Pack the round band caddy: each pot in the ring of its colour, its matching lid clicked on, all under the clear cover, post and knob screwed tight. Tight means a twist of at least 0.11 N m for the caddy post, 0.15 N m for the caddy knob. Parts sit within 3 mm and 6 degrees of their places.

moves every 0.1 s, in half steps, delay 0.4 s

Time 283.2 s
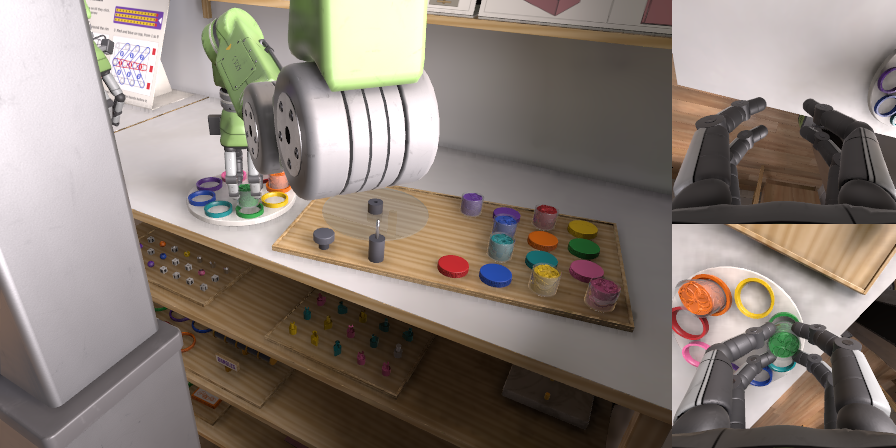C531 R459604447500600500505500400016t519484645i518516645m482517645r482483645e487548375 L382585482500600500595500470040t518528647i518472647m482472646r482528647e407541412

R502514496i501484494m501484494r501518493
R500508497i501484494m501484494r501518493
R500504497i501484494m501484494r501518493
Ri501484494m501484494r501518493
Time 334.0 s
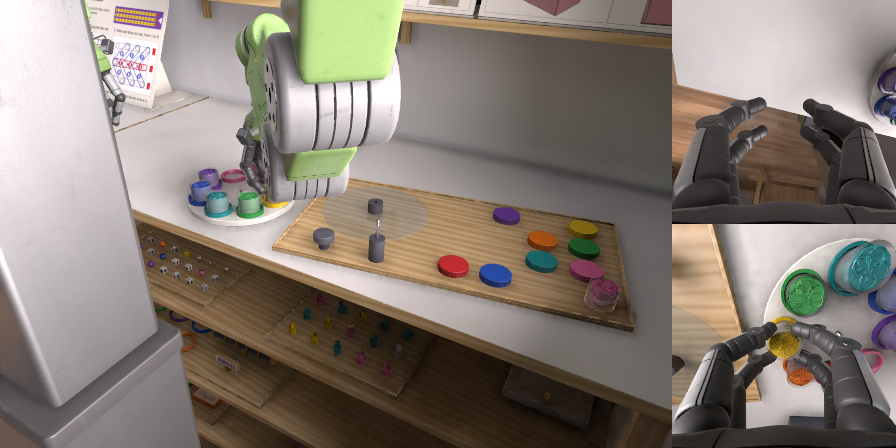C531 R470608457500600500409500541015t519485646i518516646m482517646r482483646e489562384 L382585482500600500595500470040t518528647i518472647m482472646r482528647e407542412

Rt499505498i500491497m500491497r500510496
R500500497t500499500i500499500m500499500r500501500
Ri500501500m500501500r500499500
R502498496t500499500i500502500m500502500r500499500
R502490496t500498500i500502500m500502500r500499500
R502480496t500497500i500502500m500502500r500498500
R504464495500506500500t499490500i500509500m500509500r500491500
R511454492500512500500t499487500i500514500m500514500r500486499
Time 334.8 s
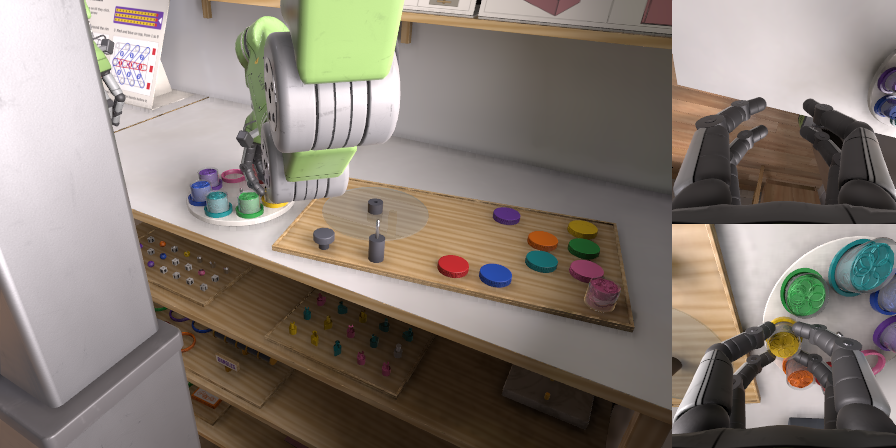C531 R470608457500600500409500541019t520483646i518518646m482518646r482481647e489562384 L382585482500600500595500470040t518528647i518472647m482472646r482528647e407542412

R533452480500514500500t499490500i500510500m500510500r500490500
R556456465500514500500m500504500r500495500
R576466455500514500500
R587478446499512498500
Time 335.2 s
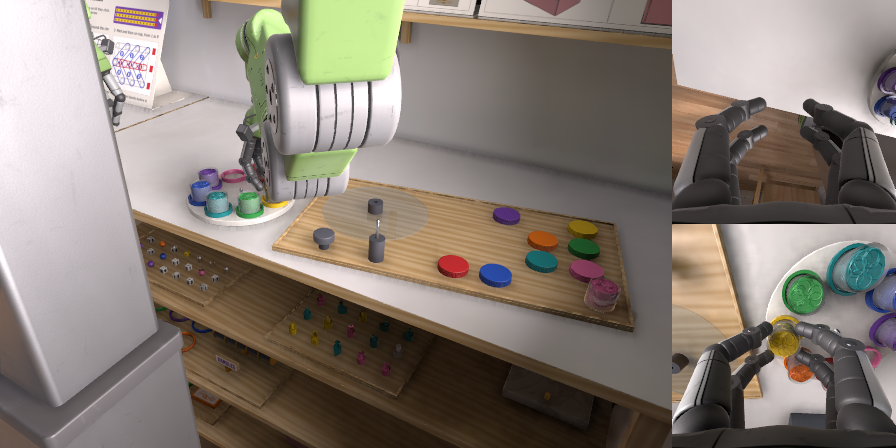C531 R471602456500600500410500544032t519476646i518524646m482524646r482476647e489561384 L382585482500600500595500470040t518528647i518472647m482472646r482528647e407542412

R592490443497512500500i500499500
R593498444497514500500
R592500446499514498500
R593500444499514498500
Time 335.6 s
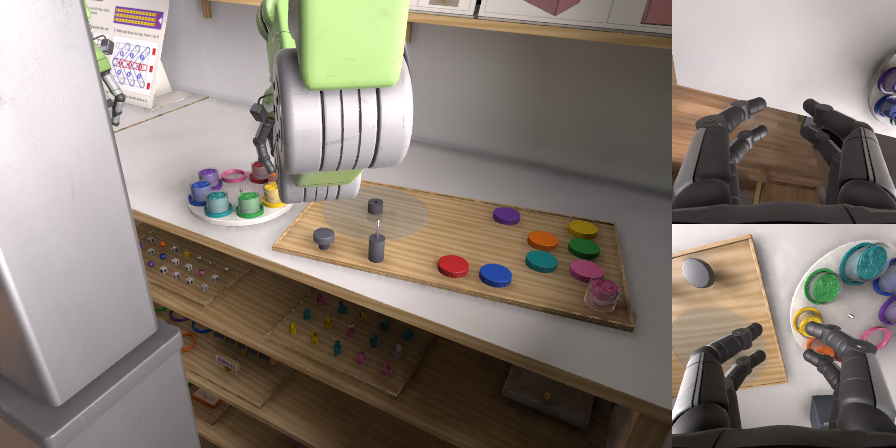C531 R484594449500600501415499553047t518469646i518532646m482531646r482469646e495560375 L382585482500600500595500470040t518528647i518472647m482472646r482528647e407542412

R595502443499514498500
R595502443499514498500
R593500444498514497500
R593500444498514497500
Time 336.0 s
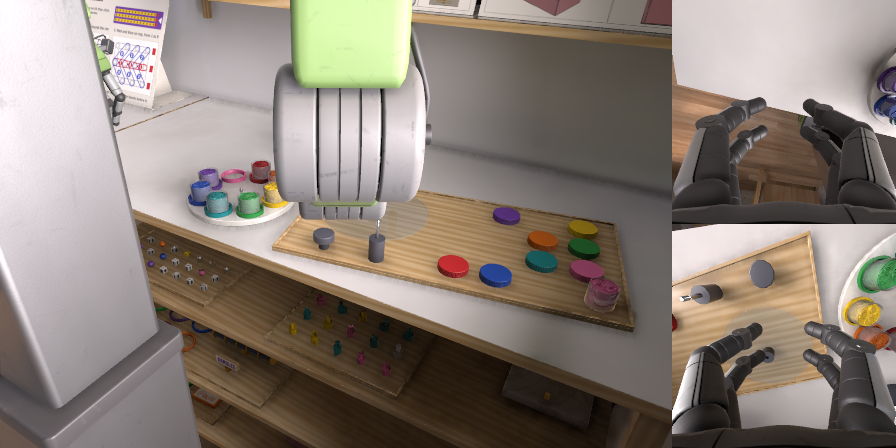C531 R504593437499600501421499561046t518469646i518531646m482531646r482469646e501559363 L382585482500600500595500470040t518528647i518472647m482472646r482528647e407542412

R594502442499514498500
R594502442499514498500
R595500443499514498500
R593500444497514500500
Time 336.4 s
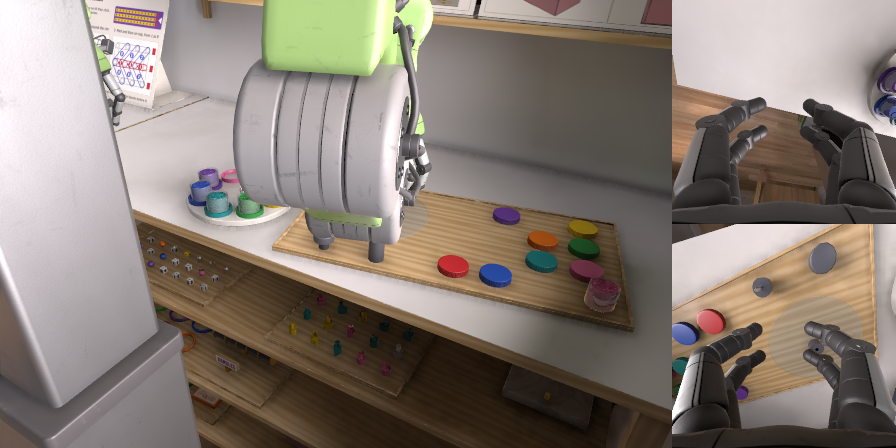C531 R524593425500600501428499569046t518469646i518531646m482531646r482469646e505559355 L382585482500600500595500470040t518528647i518472647m482472646r482528647e407542412

R593500444499514498500
R594502442499514498500
R592502443499512498500
R593500444499512498500
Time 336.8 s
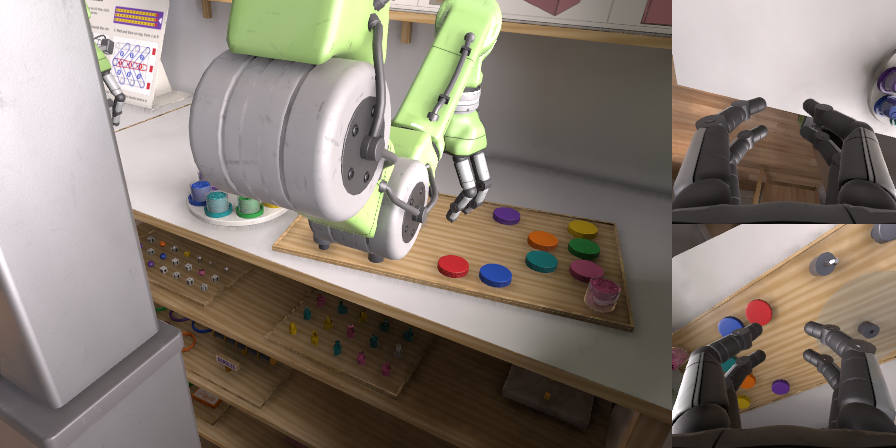C531 R544593413499600501436499577046t518469646i518531646m482531646r482469646e507558352 L382585482500600500595500470040t518528647i518472647m482472646r482528647e407542412

R593502444499514498500
R592504443499514498500
R589506445499514498500
R580512450498514497500
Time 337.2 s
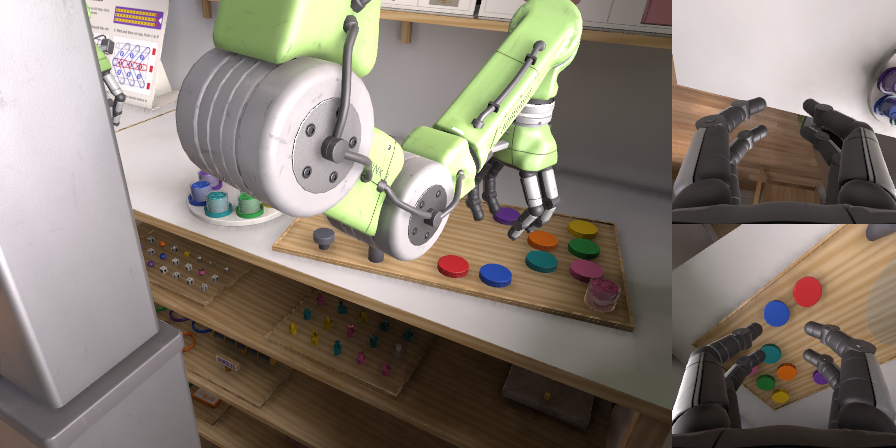C531 R565593401499600501443499582046t518469646i518531646m482531646r482469646e513557352 L383585482500600500595500470040t518528647i518472647m482472646r482528647e407542412

R563522460499514496500
R545530471500514497500
R524532485
R506530495
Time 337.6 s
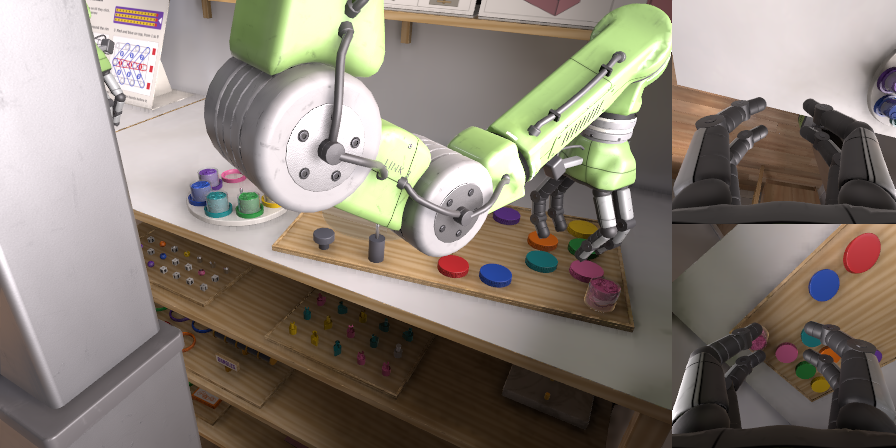C531 R584594390499600500453499588046t518469646i518531646m482531646r482469646e523557353 L383585482500600500595500470040t518528647i518472647m482472646r482528647e407542412

R500522497
R499514498
hold
hold
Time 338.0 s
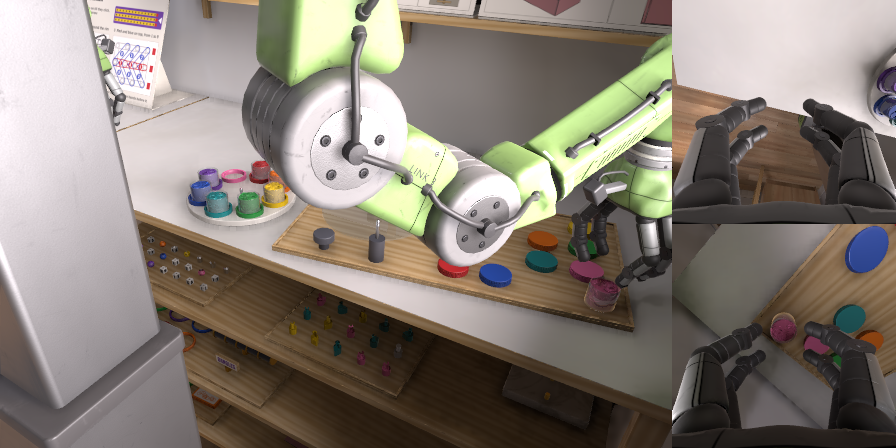C531 R592601385499600500459500591046t518469646i518531646m482531646r482469646e526561353 L383585482500600500595500470040t518528647i518472647m482472646r482528647e407542412

hold
hold
hold
hold
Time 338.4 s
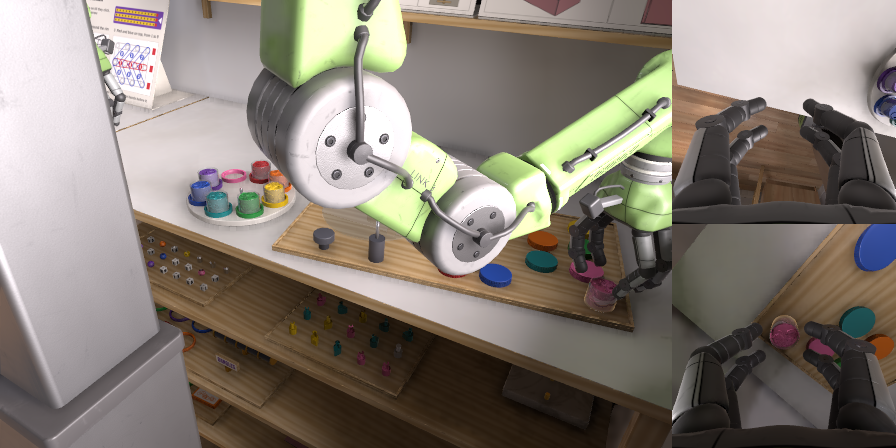C531 R592604385500600500459500591046t518469646i518531646m482531646r482469646e525562353 L383585482500600500595500470040t518528647i518472647m482472646r482528647e407542412

R497500500
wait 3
R499514498t500505500i500495500m500495500r500505500
R499528498t500510500i500489500m500489500r500511500
R499526498t500511500i500488500m500488500r500512500
R499516498t500511500i500489500m500488500r500512500
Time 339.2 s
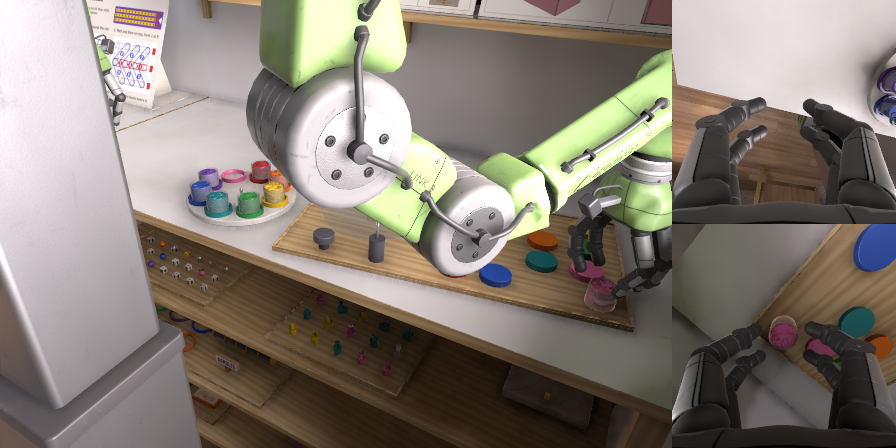C531 R592604385500600500459500591046t518469646i518531646m482531646r482469646e525562353 L383585482500600500595500470040t518528647i518472647m482472646r482528647e407542412

R499508498t500502500i500496499m500496499r500504499
R499502498500500500500t500505498i500490497m500491497r500509497
Rt500510496i500484493m500485493r500516493
Ri500485494m500486494r500515494
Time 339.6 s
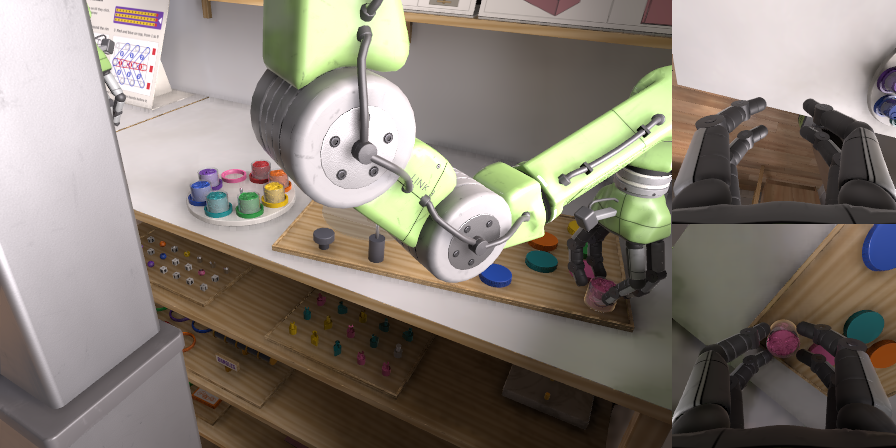C531 R592609385500600500459500591023t518481646i518519647m482520647r482480647e524564352 L383585482500600500595500470040t518528647i518472647m482472646r482528647e407542412

Rt500507498i500490496m500490497r500511496
hold
Rm500491497
R499492498
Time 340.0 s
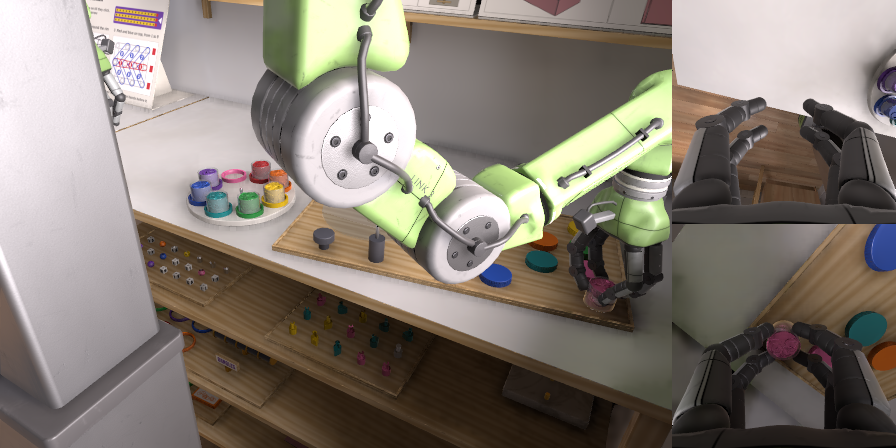C531 R592610385500600500459500591019t519482646i518517645m482517645r482482646e524564352 L383585482500600500595500470040t518528647i518472647m482472646r482528647e407542412

R499480498
R494466502
R485454506
R467448520500502500500t500507497i500488496m500489496r500512496
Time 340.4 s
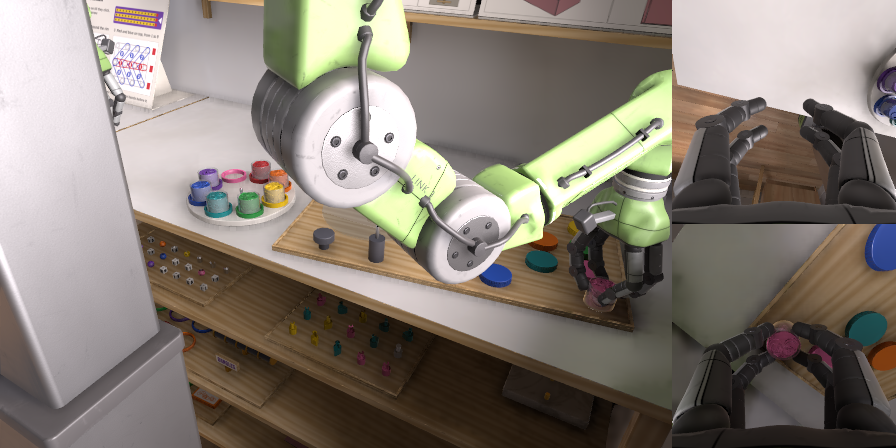C531 R592609385500600500459500591019t519482646i518517645m482517645r482482646e525564352 L383585482500600500595500470040t518528647i518472647m482472646r482528647e407542412

R450450533t499509496i500487495m500487495r500514495
R431462545t499510496i500485494m500486495r500516494
R417474553t499510496i500484494m500485494r500517494
R414486555r500516494
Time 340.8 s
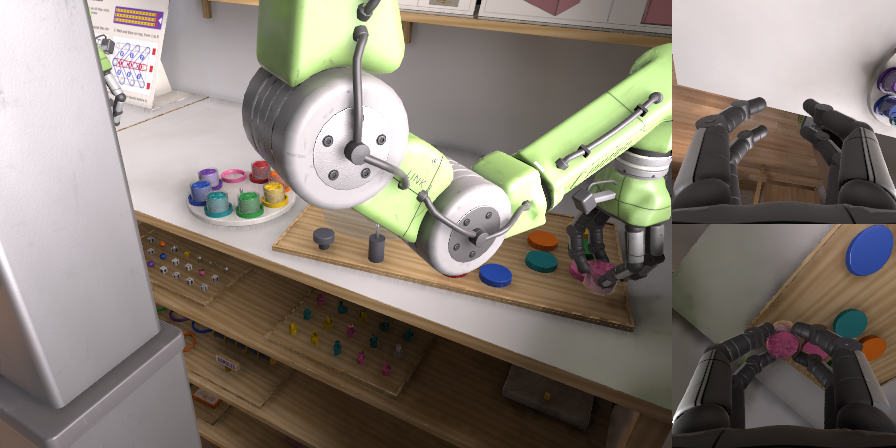C531 R588600388500600500460500592019t519482646i518517645m482517645r482482646e523561353 L383585482500600500595500470040t518528647i518472647m482472646r482528647e407542412

R412494556
R411498558500502503500
R412500556
R412500556
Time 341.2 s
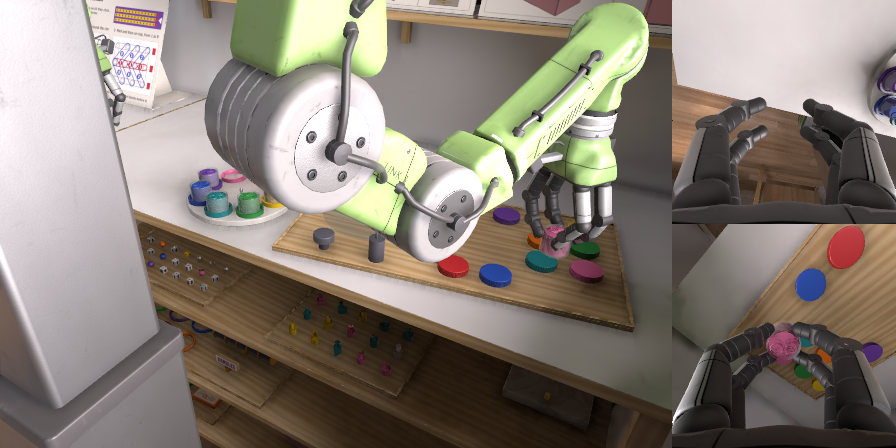C531 R572594399501600500460501592018t519483645i518517645m482517645r482483645e515559353 L383585482500600500595500470040t518528647i518472647m482472646r482528647e407542412

R411500558
R411500558
R412500556
R412498556501502502500
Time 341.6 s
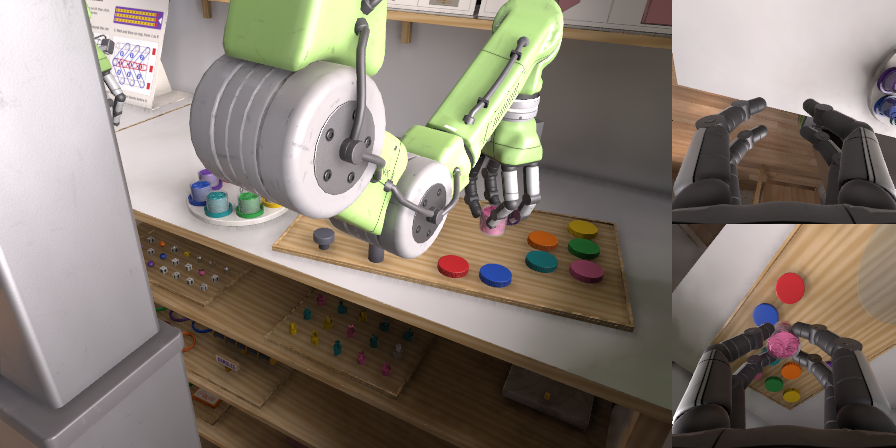C531 R552593412501600499461501592018t519483645i518517645m482517645r482483645e510558354 L383585482500600500595500470040t518528647i518472647m482472646r482528647e407542412

R412498556
R411500558
R411500558
R412500556
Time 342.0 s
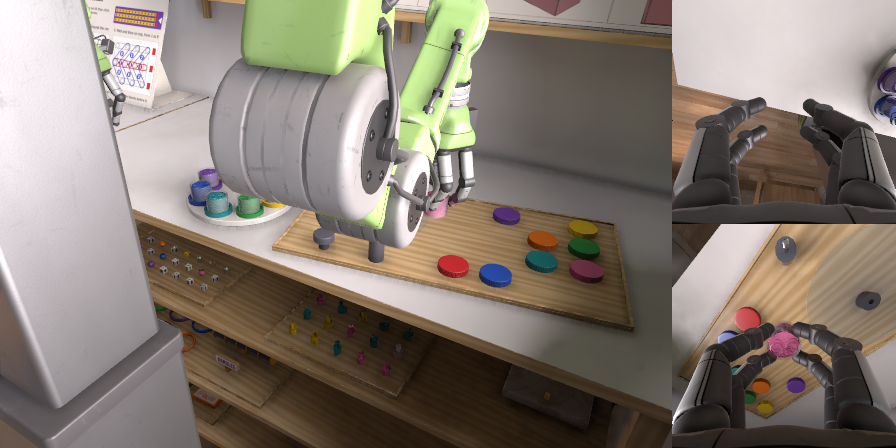C531 R533593424501600499462501592018t519483645i518517645m482517645r482483645e507558358 L383585482500600500595500470040t518528647i518472647m482472646r482528647e407542412

R412498556
R412498556503502500500
R411498558
R412498556
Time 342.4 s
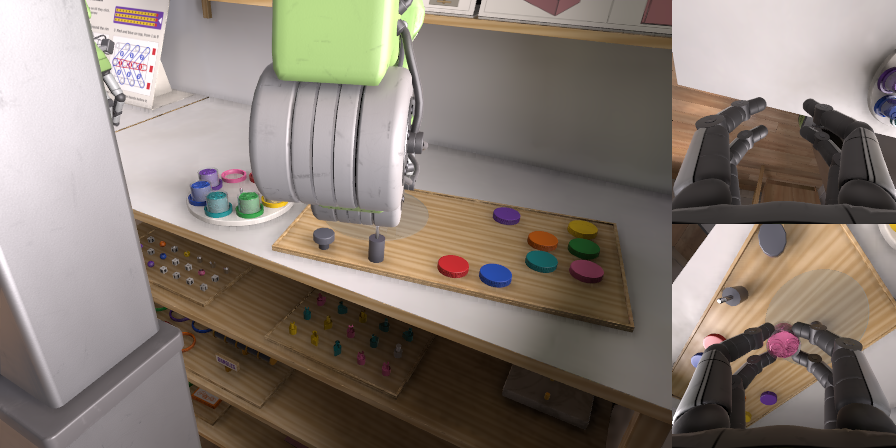C531 R514594438501600499462501592018t519483645i518517645m482517645r482483645e503558367 L382585482500600500595500470040t518528647i518472647m482472646r482528647e407542412

R412498556502500503500
R412498556
R412496556
R412496556
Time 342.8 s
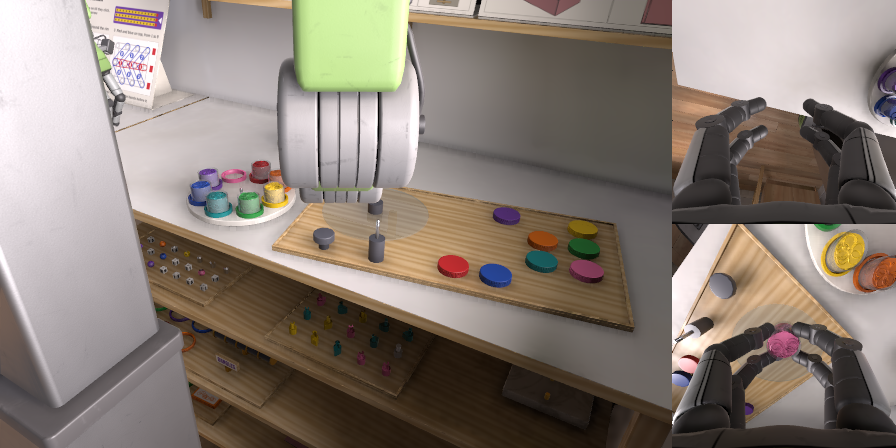C531 R494594450501600499463501593018t519483645i518517645m482517645r482483645e498558379 L382585482500600500595500470040t518528647i518472647m482472646r482528647e407542412

R412496556503502500500
R412498556
R412500556
R417504553
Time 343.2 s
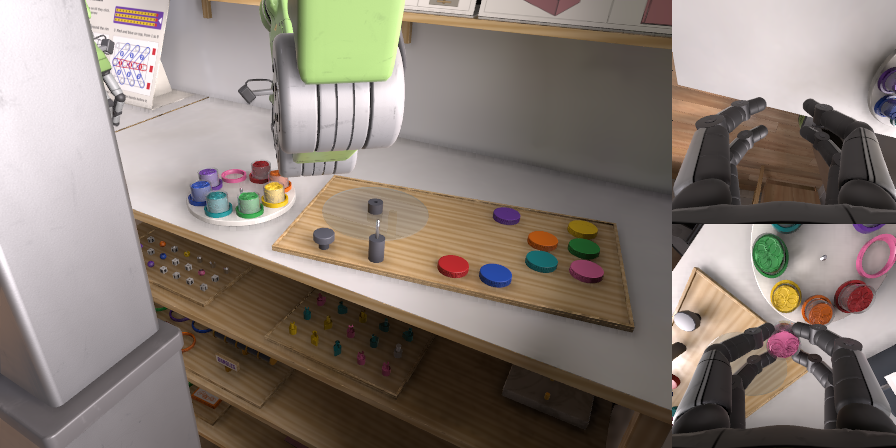C531 R475594463501600499463501593018t519483645i518517645m482517645r482483645e489555392 L382585482500600500595500470040t518528647i518472647m482472646r482528647e407542412

R423510548
R441520537502502503500
R458526527
R477530513
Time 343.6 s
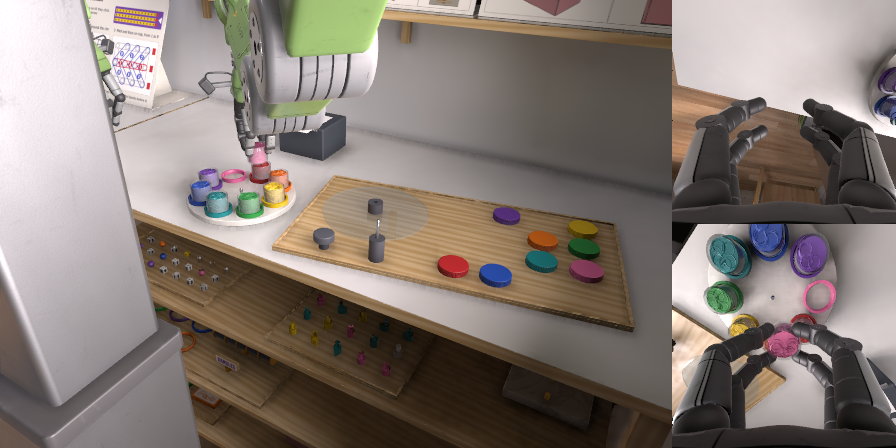C531 R456595476501600499464502593018t519483645i518517645m482517645r482483645e479543404 L382585482500600500595500470040t518528647i518472647m482472646r482528647e407542412

R492528503
R502522499
R502512499e501488502
Rt500507498i500490497m500491497r500510497e500488500
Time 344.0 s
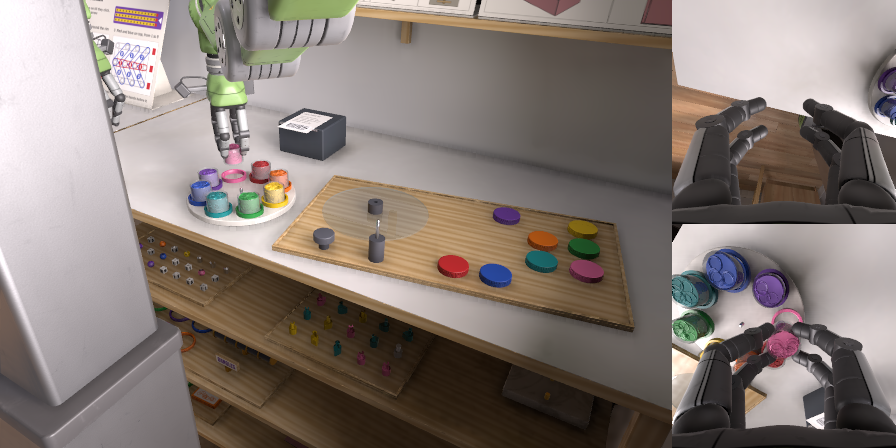C531 R446600482501600498464502593018t519483645i518517645m482517645r482483645e473531411 L382585482500600500595500470040t518528647i518472647m482472646r482528647e408542412

hold
hold
hold
hold
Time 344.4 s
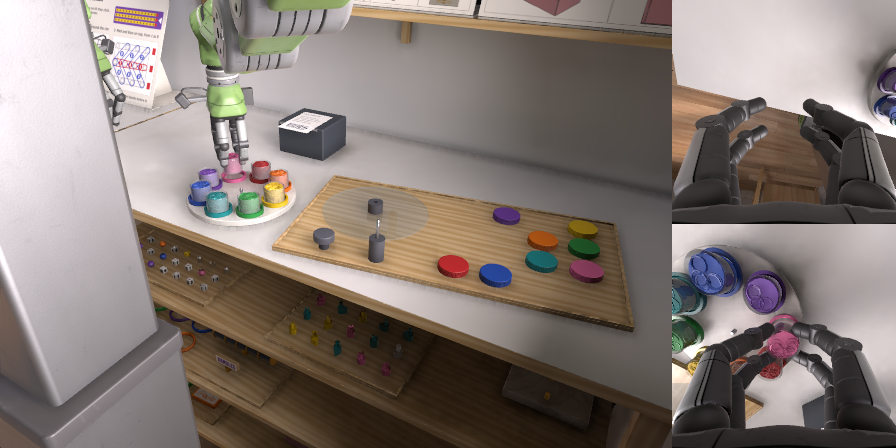C531 R446604483500600499464501593018t519483645i518517646m482517645r482483646e473530411 L382585482500600500595500470040t518528647i518472647m482472646r482528647e407541412

hold
R504496495
hold
R504498495
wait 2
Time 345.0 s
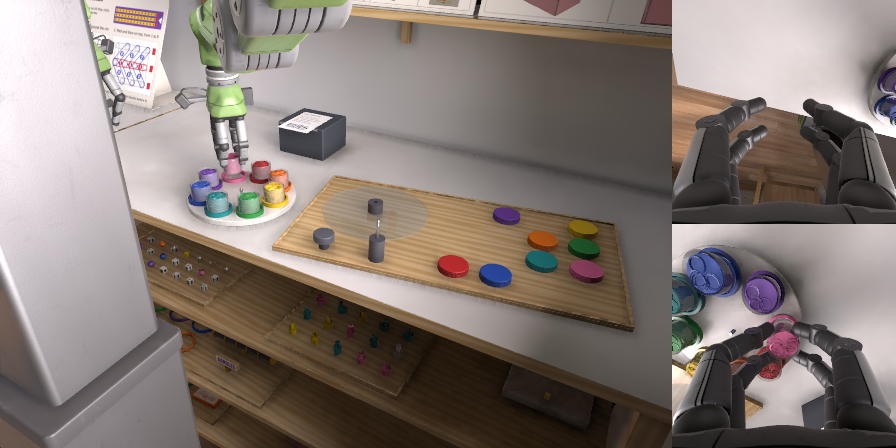C531 R446604483500600500464500593019t519483646i518517646m482517645r482483646e473530411 L382585482500600500595500470040t518528647i518472647m482472646r482528647e408542412

hold
R502502496
R502508496
R502512496
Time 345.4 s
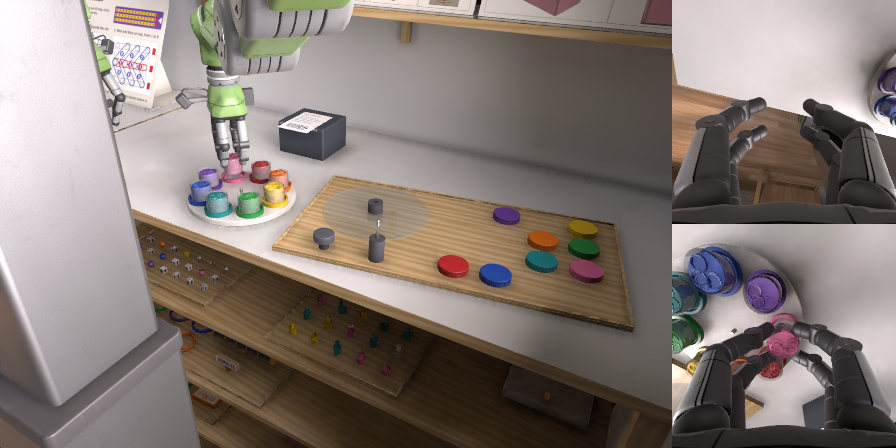C531 R446604483500600500464500593019t519483646i518517646m482517645r482483646e473531411 L382585482500600500595500470040t518528647i518472647m482472646r482528647e408542412

R500514497
R501514494
R501508494
R502504496
Rt499508497i501488496m501490497r501512496
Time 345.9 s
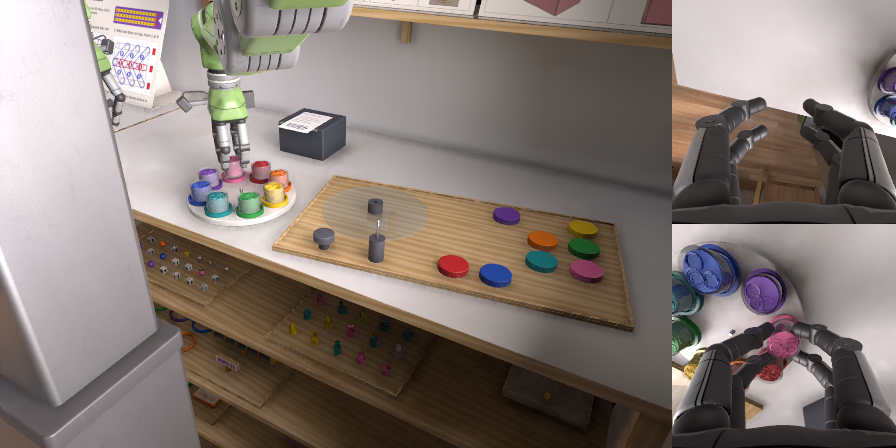C531 R446606483500600499464501593019t519483646i518517646m482517645r482483646e473529412 L382585482500600500595500470040t518528647i518472647m482472646r482528647e408542412

Rt499509496i501486495m501488496r501514495
Rt499511495i501484494m501486495r501515494
Rt500508496i501487495m501489496r501512495
R502500496t500503499i500496499m500496499r500504499
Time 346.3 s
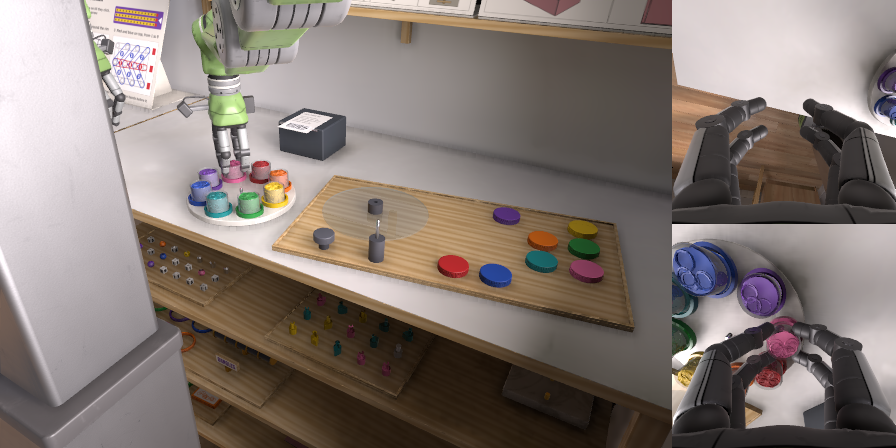C531 R446608483500600500464500593019t519483646i518517646m482517645r482483646e473528412 L382585482500600500595500470040t518528647i518472647m482472646r482528647e408542412

R502498496t500499500i500501500m500501500r500499500
Rt500499500i500502500m500502500r500499500
R501494494t500498500i500502500m500502500r500498500
R501488494t500498500i500503500m500503500r500498500
R501480494500498500500t500495500i500506500m500505500r500495500
R504468495500490500500t500495501i500506501m500506501r500494501
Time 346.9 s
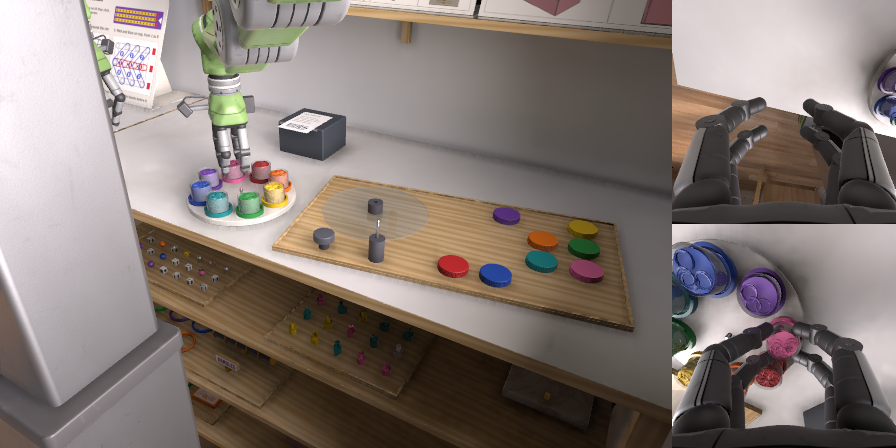C531 R446608483500600500464500593021t519481645i518518646m482518646r482481646e473528412 L382585482500600500595500470040t518528647i518472647m482472646r482528647e407542412

R507462492500480500500
R510462487500472500500
R514466482500466500500i500501500r500499500
R519472478500462500500
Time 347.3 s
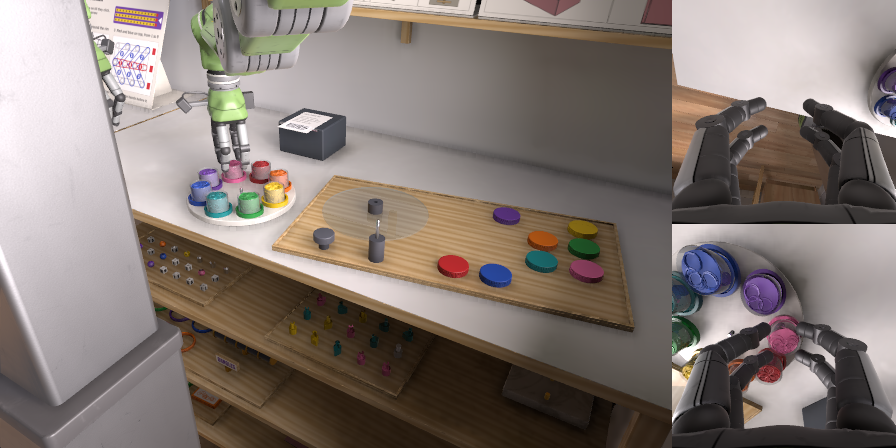C531 R446604482500600500461500592031t519476646i518524646m482523646r482476646e473531411 L382585482500600500595500470040t518528647i518472647m482472646r482528647e408542412

R523478475500460500500
R525482473499462498500t499499500
R525484471499462498500
R525488471499462498500
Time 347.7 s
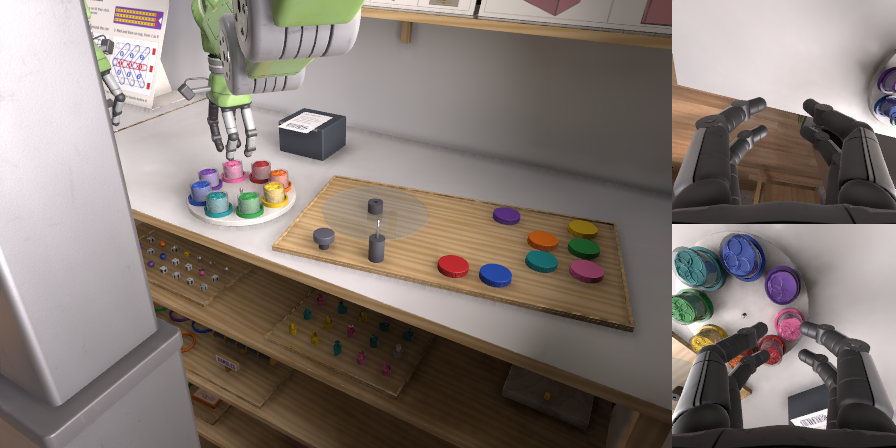C531 R449597480500600500440499580035t519475646i518526647m482525647r482474647e476538407 L382585482500600500595500470040t518528647i518472647m482472646r482528647e407542412

R527490469499462498500
R528492471499462498500
R528494471499460498500
R527496469499460498500
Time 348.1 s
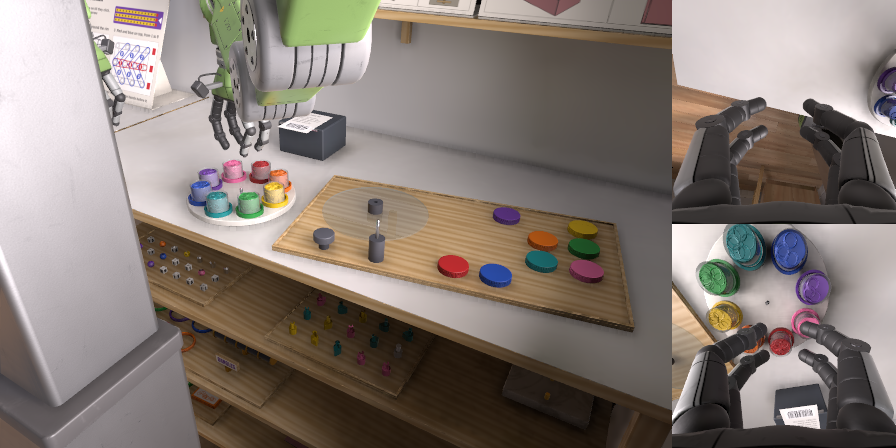C531 R455594474500600501419499559036t518474646i518526647m482525647r482474647e479545401 L382585482500600500595500470040t518528647i518472647m482472646r482528647e407542412

R527496469498462501500
R528498471498462501500
R528498471499462498500
R527500469499462498500
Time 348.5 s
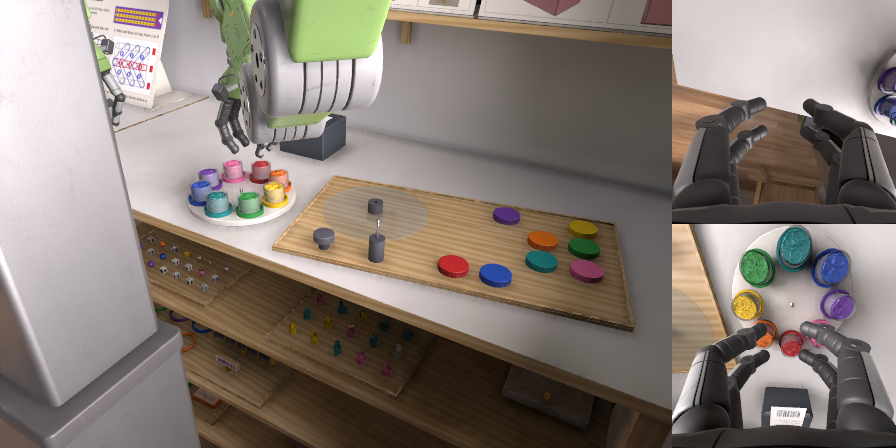C531 R461592468500600501405500532036t518474646i518526647m482525647r482474647e482550396 L382585482500600500595500470040t518528647i518472647m482472646r482528647e407542412

R527500469499462498500
R527498469499462498500
R528498471500462500500
R528500471500462500500
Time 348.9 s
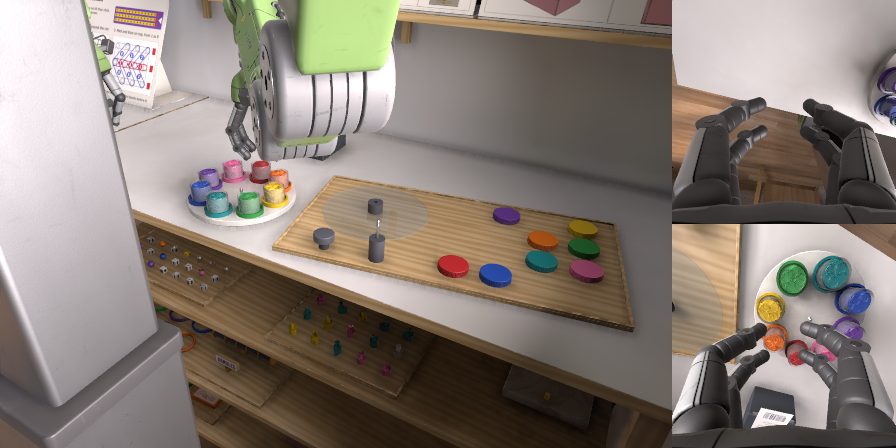C531 R466592462500600500400500504036t518474646i518526647m482525647r482474647e486553390 L382585482500600500595500470040t518528647i518472647m482472646r482528647e407542412

R527500469499462498500
R525500471499462498500
R525500471500462500500
R528498471500462500500
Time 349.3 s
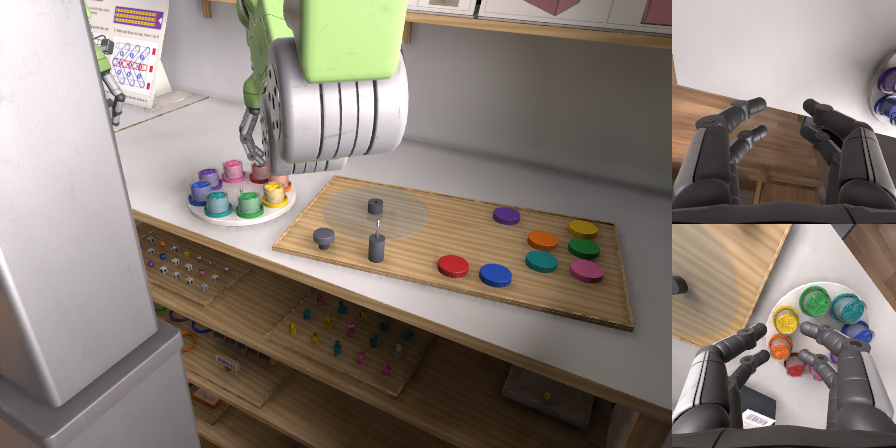C531 R472592456500600501403500475036t518474646i518526647m482525647r482474647e489554384 L382585482500600500595500470040t518528647i518472647m482472646r482528647e407542412

R528498471499462498500
R527500469499464498500
R527500469500462500500
R527500469500462500500
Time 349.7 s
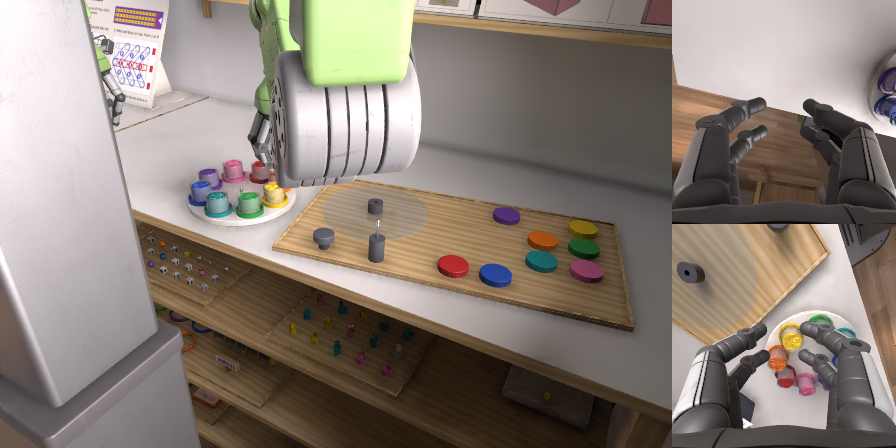C531 R478592450500600501415500447036t518474646i518526647m482525647r482474647e492555378 L382585482500600500595500470040t518528647i518472647m482472646r482528647e407542412

R525500471499462498500
R527500472499462498500
R528500471500462500500
R527500469498462501500
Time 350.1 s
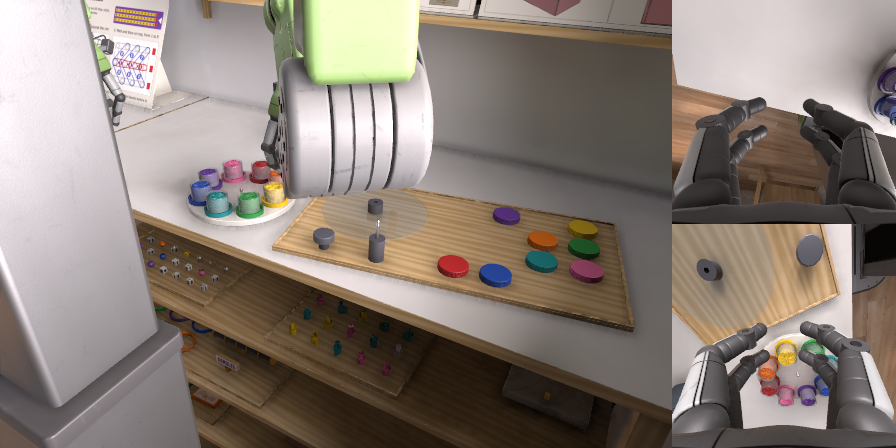C531 R484592443500600501434500425036t518474646i518526647m482525647r482474647e495555371 L382585482500600500595500470040t518528647i518472647m482472646r482528647e407542412

R527498469499464498500
R528498471499464498500
R527500472500462500500
R525500471500462500500
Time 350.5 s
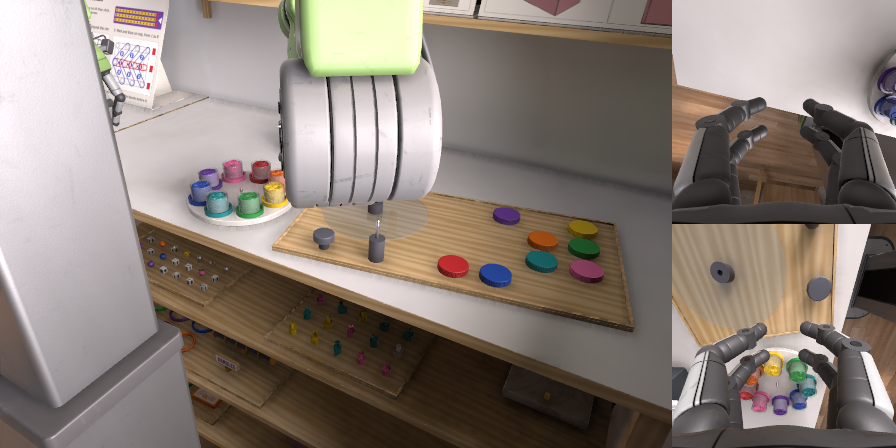C531 R490592437499600500459500409036t518474646i518526647m482525647r482474647e497554364 L382585482500600500595500470040t518528647i518472647m482472646r482528647e407542412

R527500469500462500500
R528500471500462500500
R527500469499462498500
R527500469499462498500
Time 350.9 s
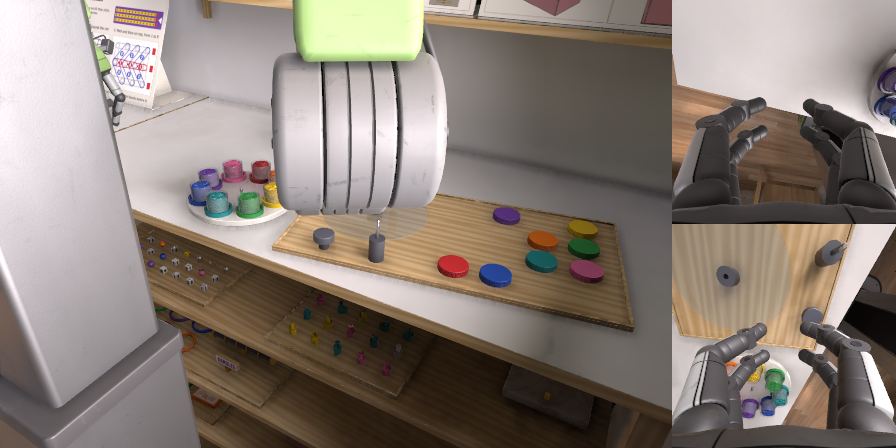C531 R496592431500600500486500401036t518474646i518526647m482525647r482474647e499552358 L382585482500600500595500470040t518528647i518472647m482472646r482528647e407542412

R525502471500462500500
R528502471500464500500
R528504471500462500500
R525504471500462500500
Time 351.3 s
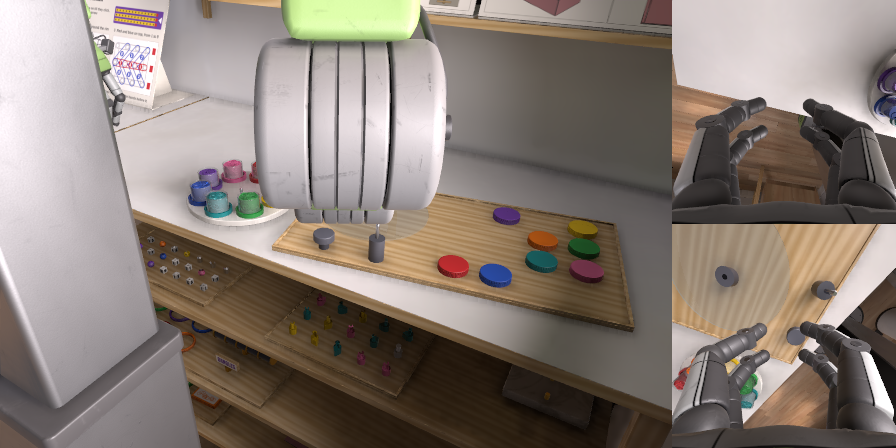C531 R502592425500600500516500401036t518474646i518526647m482525647r482474647e500551351 L382585482500600500595500470040t518528647i518472647m482472646r482528647e407542412

R527506469499462498500
R527506472499462498500
R525510473500464500500
R522518476502470499500
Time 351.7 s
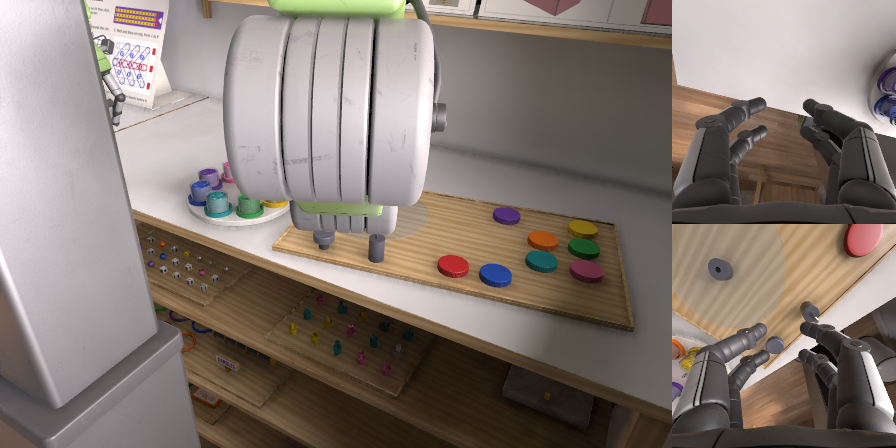C531 R508593419499600500544500410036t518474646i518526647m482525647r482474647e500549345 L383585482500600500595500470040t518528647i518472647m482472646r482528647e407542412

R517526480500476500500
R510528487500488500500
R504528495
R500522497
